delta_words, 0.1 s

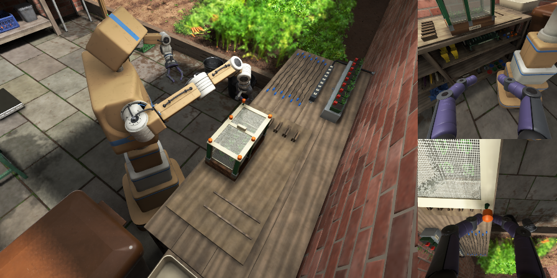R 238 817 928, 20 94 28, -82 0 57, 14, tips 0 -15 146, 0 15 146. L -184 929 1239, 37 51 -77, -90 0 -43, 38, tips 0 28 146, 0 -27 146. Base. Camera 1073, 3 79 61, 100 -4 0

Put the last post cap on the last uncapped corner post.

R right 1 near 1 close 13t500512496i500482492 L right 0 tipaway 0 open 1i500500501 B500500500
